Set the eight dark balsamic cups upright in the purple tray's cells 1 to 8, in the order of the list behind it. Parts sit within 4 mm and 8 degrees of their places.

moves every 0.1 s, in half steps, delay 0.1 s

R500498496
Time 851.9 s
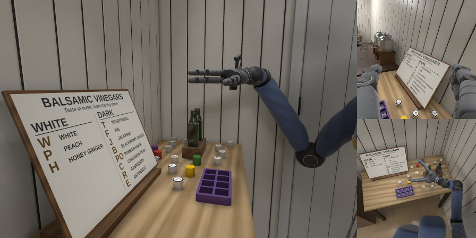C509 R526489431417507444444485581152t500408677i515590678m485590678e653575471

B499502501
B495508502
B490516504
B485524506
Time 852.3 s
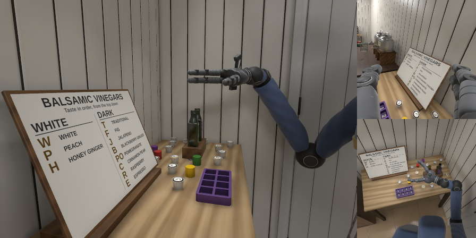C509 R525489428418507444443485581152t500408677i515590678m485590678e652575469

B480531507
B476538509
B473544511
B470548512
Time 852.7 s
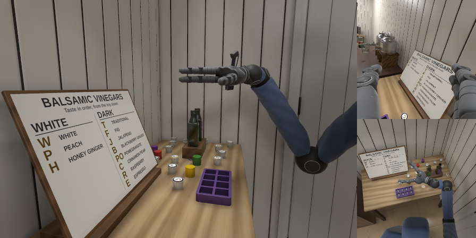C509 R517489408419507442441485580152t500408677i515590678m485590678e643575455

R499500498 B466552513
B464556514
B463558515
B463559515
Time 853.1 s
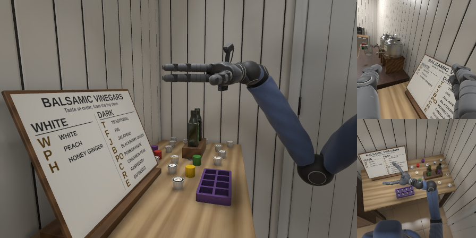C509 R505489376421507439438485577152t500408677i515590678m485590678e630575429

B463558514
B464556514
B466554514
B469550513
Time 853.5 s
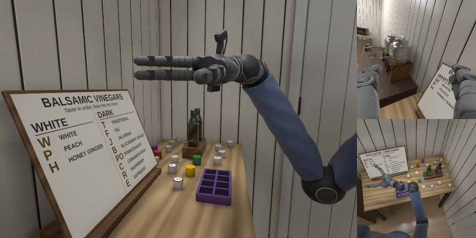C509 R493489342424507435435485574152t500408677i515590678m485590678e616575400

B472545511
R500498500 B475540510
B478534508
B483526506
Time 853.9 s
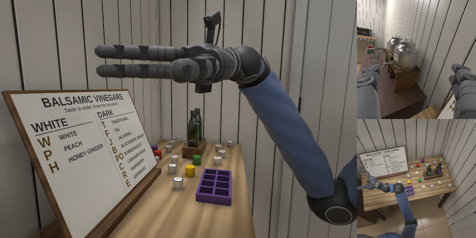C509 R485490315426507433432485572152t500408677i515590678m485590678e606575376

B488519505
B493511503
hold
hold
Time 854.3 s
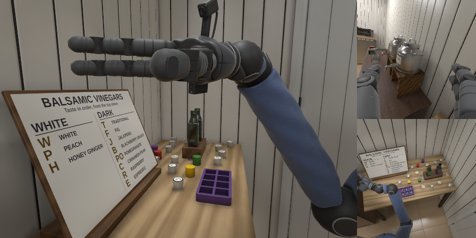C509 R482490305427508432432485571152t500408677i515590678m485590678e602575366

hold
hold
hold
hold
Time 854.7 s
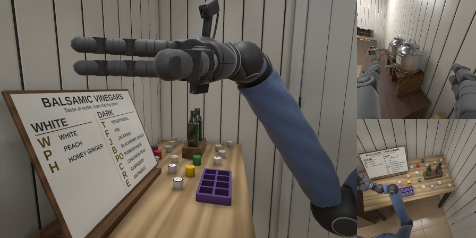C509 R483489306427507432432485571152t500408677i515590678m485590678e602575366

hold
hold
R511506521508504502500t500506500i500494500m500494500e531490558
R524516548516506505500t500512500i500488500m500488500e555484593
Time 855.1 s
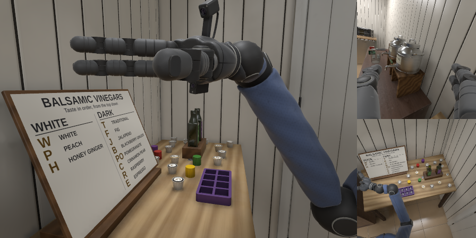C509 R483490306427508432432485572152t500408677i515590678m485590678e602575366

R535522574523508506500i500489500m500489500
R539526586527510508500t500510499i500490499m500490499
R540528587530510509500t500507499i500490499m500490499
R539530588531510506500t500506500i500489500m500489500
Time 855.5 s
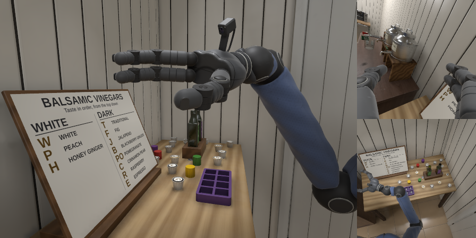C509 R491495323422515440438468572131t500422677i515576678m485576678e615572384

R540528590531510503500t500506500i500488500m500488500e567482561
R540528590531510503500t500507500i500488500m500488500e569484556
R539528588532508505500t500508500i500488500m500488500e571482555
R540530590533508503500t500508500i500488500m500488500e571480552
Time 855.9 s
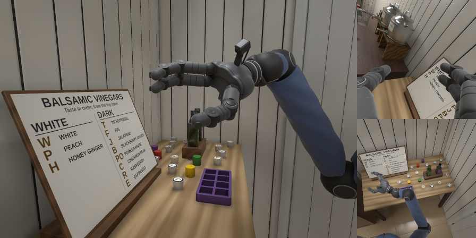C509 R500502344417525451445449567109t500430677i515562678m485562678e630568397

R541528589532508501500t500508500i500488500m500488500e571478548
R540526587532506501500t500509500i500488500m500488500e574480544
R540528587532506501500t500509500i500488500m500488500e574478540
R539528588534506500500t500510500i500488500m500488500e574478535
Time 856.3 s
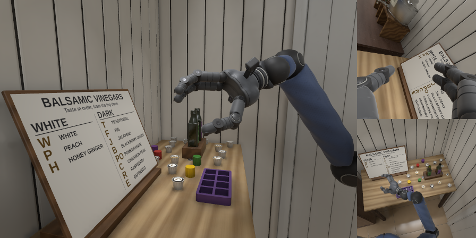C509 R509509364414534462449434555085t500440677i515548678m485548678e645564407

R539528588534504500500t500509500i500489500m500489500e572478532
R539526588533504498500t500511500i500495500m500495500e570478528
R539526588532504496500t500512500i500496500m500496500e569480526
R540526587532504496500t500512500e569478522
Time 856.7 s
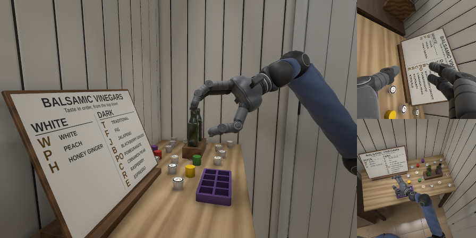C509 R518515385413543474450422538063t500452677i515537678m485537678e661560414

R540528587534504495500t500501500i500497500m500497500e567480518
R539528588534504495500t500507499i500492499m500492499
R539526588533504494500t500502500i500499500m500499500
R538526586533502494500t500509499i500496499m500496499
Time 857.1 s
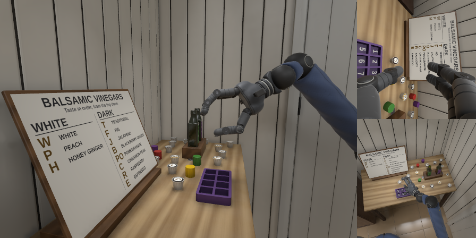C509 R527522405414550488449416519050t500460676i515532678m485532678e675555418

R539526586532502492500t500502500i500504500m500504500
R540528587532502492500e552484504
R539526588532502492500
R538528586533500489500
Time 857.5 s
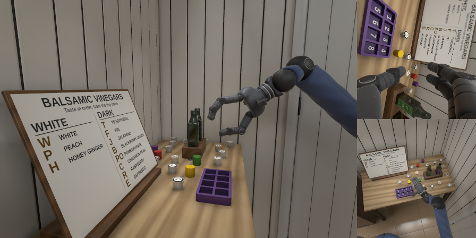C509 R536529425417556501444417500048t500464676i515534678m485534678e687550420

R539528588533500489500
R538528586530502488500
R538526586532502487500
R538526586531500486500e536488499
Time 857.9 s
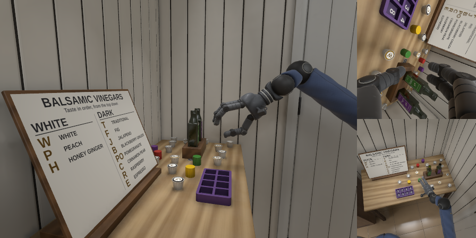C509 R544536446422561515437425481049t500464676i515535678m485535678e697546421

R537528585531498486500e536484499
R538528586531500486500e557456512
R539526586530500484500e556450515
R539526586530500484500e541468508
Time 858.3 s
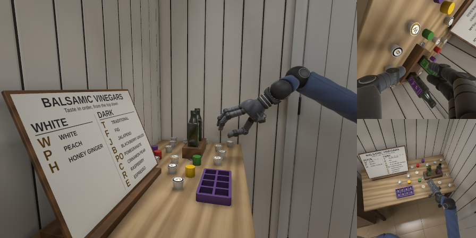C509 R553542466429565528430438465049t500464676i515535678m485535678e706540422

R535528586527498483500e528484501
R536528587527498483500
R535526586528498480500
R537528585528500480500
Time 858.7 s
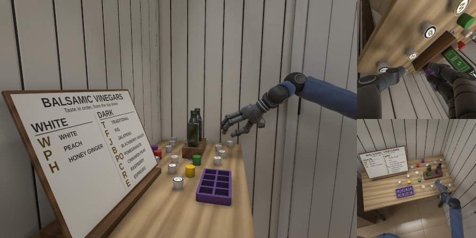C509 R562549486437567540424457452049t500464676i515535678m485535678e713534424

R534526579526500481500
R531526570523498483500
R522520554517500486500
R515512535511500492500
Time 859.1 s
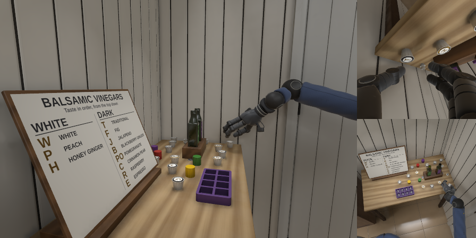C509 R569556503446567550420477445049t500463676i515535678m485535678e716531424

R506502515
R503498501502502499500
R500496496502502499500
hold
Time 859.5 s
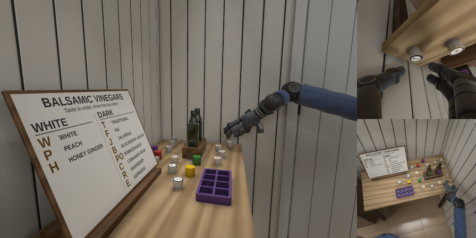C509 R571557507448567553419481445049t500463676i515535678m485535678e716530425

R498498496
R497512499
R495524503
R495528503
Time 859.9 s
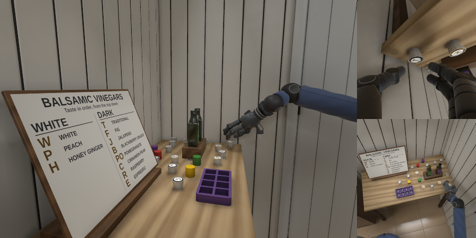C509 R570559507448567553419481445049t500463676i515535678m485535678e716531424

R496524502
R497512499
hold
hold
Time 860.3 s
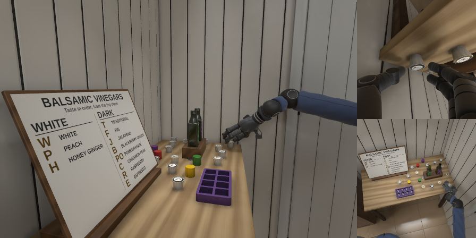C509 R570564508448567553419481445049t500463676i515535678m485535678e716533423

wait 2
R498494496
R497492495
hold
R500494496
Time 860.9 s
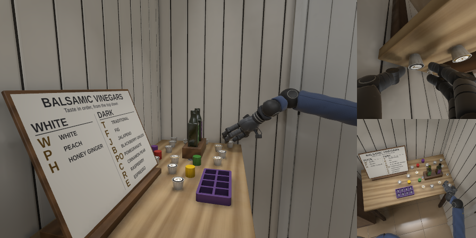C509 R569564508448567553419481445049t500463676i515535678m485535678e715533423

hold
hold
R501502502t500504500i500496500m500496500
R502508504t500511500i500489500m500489500
Rt500502500i500498500m500498500
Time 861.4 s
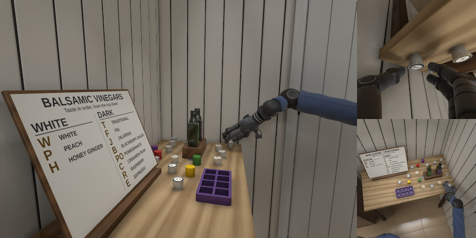C509 R570564508448567553419481445046t500465676i515534678m485534678e715533423

Rt500501500i500499500m500499500
R499496498t500504500i500496500m500496500
Rt500504500i500496500m500496500
Rt500504500i500496500m500496500
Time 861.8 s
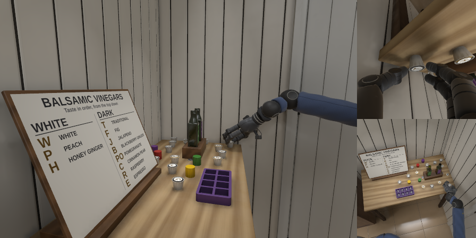C509 R570565508448567553419481445036t500471676i515529678m485529678e716534423

R501496497t500500501i500500501m500501500
Rt500503499i500498499m500499499
R501492497t500506498i500495499m500497499
R500474496500498500500t500507497i500494498m500495499
R498450492t500506498
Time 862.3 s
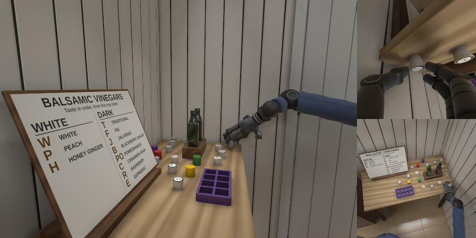C509 R570564508448567553419481445031t500473676i515528678m485525677e716533423

R488434470500492500500i500493498
R478434442500486500500t500505499i500492498m500498500
R471452420500484500500
R467476409498484501500
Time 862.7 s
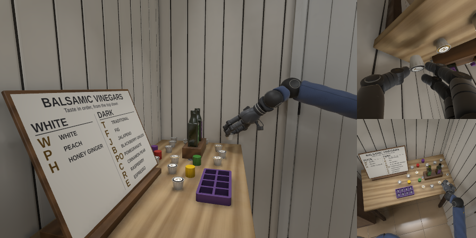C509 R566552500444566550423481439028t500474676i515528678m485522677e715530426

R462490405498484501500
R461496403498484501500
R462498400498484501500e488524491
R462498400499484503500
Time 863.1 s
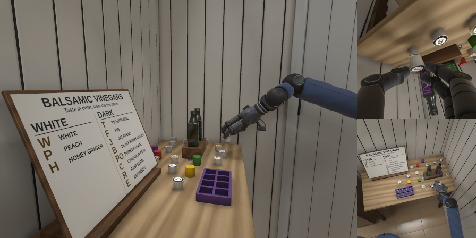C509 R558550480438566543431480431028t500474676i515528678m485521677e713531426

R463498402499484503500
R463496402500482500500
R461496403500482500500
R461498403498484501500
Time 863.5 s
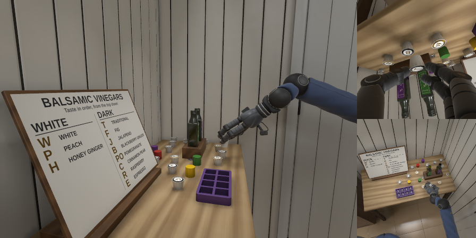C509 R550550458433566535440480423028t500474676i515528678m485521677e709536424

R463498402498484501500
R463496402498482501500
R461496403499482503500
R461498403499484503500
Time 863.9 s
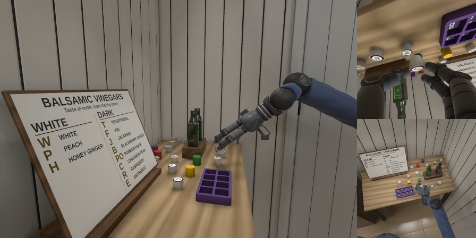C509 R541550437429565526450479416028t500474676i515528678m485521677e702540424

R463496402498484501500
R463496402498484501500e452526492
R461496403500484500500e450528491
R463498402500484500500e451528490
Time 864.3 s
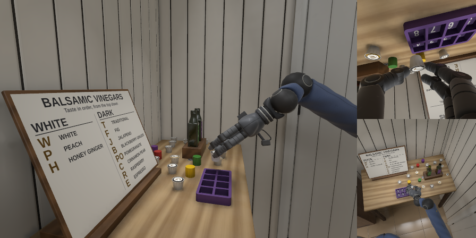C509 R532550416426564518460478411028t500474676i515528678m485521677e691546423

R463498402498482501500
R463500406498482501500
R466504412498484501500
R471508420500488500500
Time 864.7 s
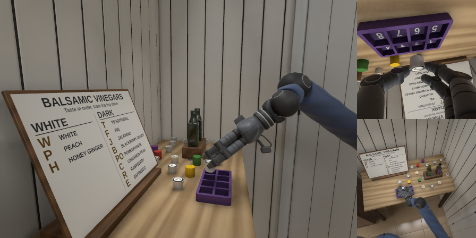C509 R524551396423564508472478407028t500474676i515528678m485521677e679551421

R477508440501490502500
R485508460
R494504481498496501500
hold
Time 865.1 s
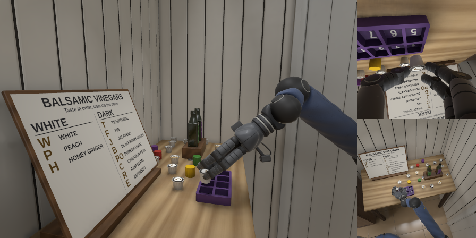C509 R519553384423563504477478405028t500474676i515528678m485521677e672556417

hold
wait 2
Ri500491498m500499500
R501500497
hold
